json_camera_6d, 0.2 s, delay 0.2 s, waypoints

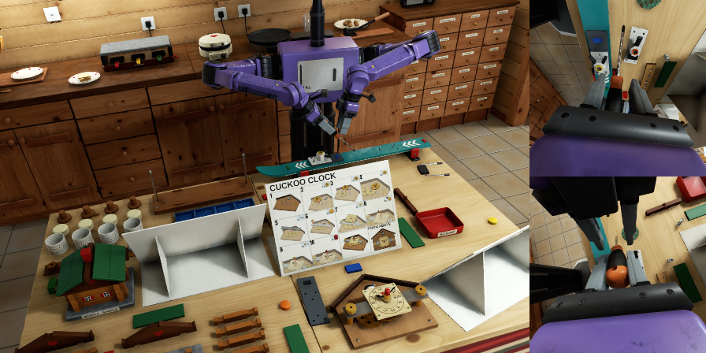R 251 -187 1721, 71 56 43, 7 56 -83, 33. L 299 -188 1726, -19 82 53, 7 55 -83, 42. Base. Camera 1078, -6 -82 -57
{"right": {"position": [0.251, -0.187, 1.721], "rotation": [0.699, -0.619, -0.358, 0.068, 0.555, -0.829], "gripper": 0.033}, "left": {"position": [0.299, -0.188, 1.726], "rotation": [0.980, 0.117, 0.159, 0.069, 0.553, -0.830], "gripper": 0.042}, "base": [0.000, 0.000, 0.000]}

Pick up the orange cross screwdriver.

{"right": {"position": [0.241, -0.220, 1.706], "rotation": [0.735, -0.663, -0.141, 0.309, 0.513, -0.801], "gripper": 0.000}, "left": {"position": [0.354, -0.170, 1.690], "rotation": [0.995, 0.021, 0.100, 0.070, 0.566, -0.822], "gripper": 0.042}, "base": [0.000, 0.000, 0.000]}
